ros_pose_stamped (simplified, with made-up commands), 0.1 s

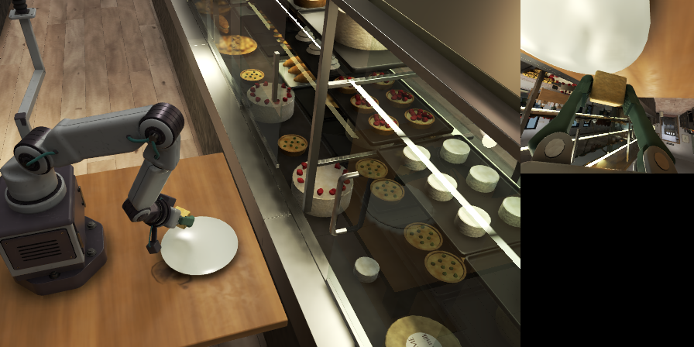R 307 -8 772, 44 51 -74, -73 68 3, 44. Camera 245 -871 1632, 24 73 -64, 96 -29 2
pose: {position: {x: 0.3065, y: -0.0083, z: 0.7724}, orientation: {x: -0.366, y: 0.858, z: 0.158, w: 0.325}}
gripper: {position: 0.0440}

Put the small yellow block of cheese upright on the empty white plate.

pose: {position: {x: 0.3230, y: -0.0326, z: 0.7623}, orientation: {x: -0.251, y: 0.900, z: 0.108, w: 0.341}}
gripper: {position: 0.0420}
